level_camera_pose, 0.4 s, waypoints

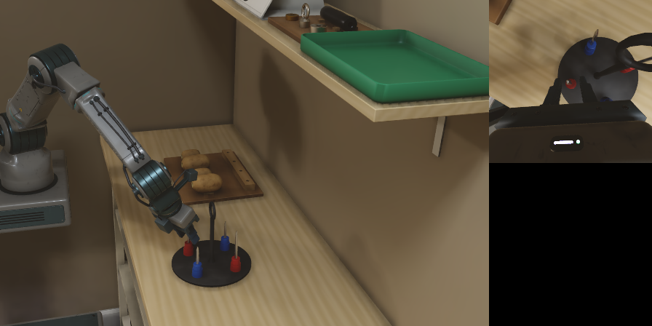R -109 812 1301, 32 86 39, 77 1 -64, 34. Camera 875, 2 43 90, 100 -4 0
R473703575532586539577501436034

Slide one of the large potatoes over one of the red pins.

R470673575531590531568501427064
